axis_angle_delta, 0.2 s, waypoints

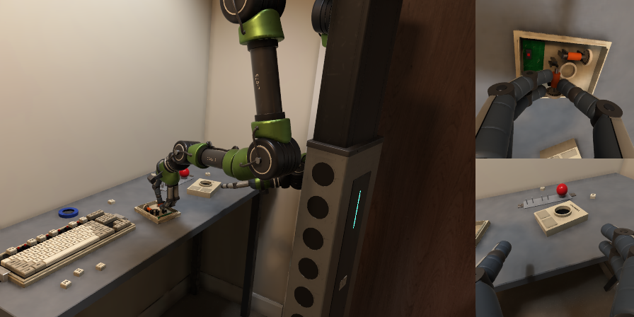R 289 -58 895, 94 -4 -34, -5 -100 -1, 111, tips 0 -65 145, 12 64 147, -12 64 147. L 408 189 847, 20 -1 -98, 98 -1 20, 8, tips 0 11 145, 12 -11 146, -12 -17 147. Base. Camera -537 1038 1417, 58 -76 -30, -78 -62 8

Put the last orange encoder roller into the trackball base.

right position: 0.0 0.0 0.0; rotation: 0.97 -0.21 0.07 0.1; gripper: 11.2; thumb: 0.0 0.0 0.0; index: 0.0 0.0 0.0; middle: 0.0 0.0 0.0
left position: 0.0 0.0 -0.2; rotation: 0.85 -0.53 0.03 0.1; gripper: 0.0; thumb: 0.0 -0.8 -0.3; index: 0.0 0.6 -0.3; middle: 0.0 0.7 -0.2
base: 0.0 0.0 0.0
